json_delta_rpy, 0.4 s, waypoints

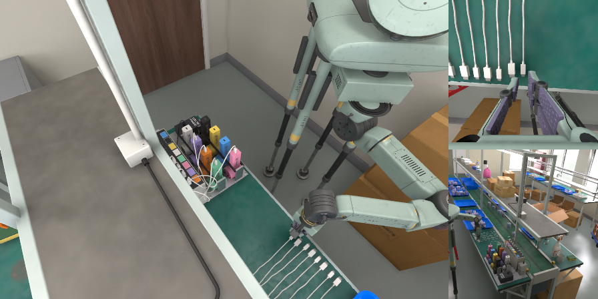R 561 -177 61, 0 -1 -100, -71 -70 0, 18. Base. Camera 831 -431 928, -57 -4 -82, -8 100 0

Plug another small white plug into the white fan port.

{"arm": {"position": {"x": 16.5, "y": -20.1, "z": -37.4}, "rotation": {"roll": 0.4, "pitch": -0.1, "yaw": -0.5}}, "base": {"forward": 0.0, "left": -0.1, "turn_left": 0.0}}
